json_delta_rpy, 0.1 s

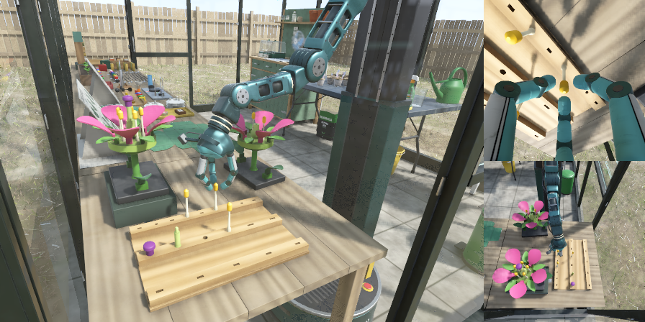R 593 19 113, -1 -1 -100, -97 -23 1, 28, tips 0 -22 152, 19 11 152, -19 11 153. Base. Camera 951 647 509, -53 -74 -41, -83 56 4

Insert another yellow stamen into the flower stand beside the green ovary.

{}
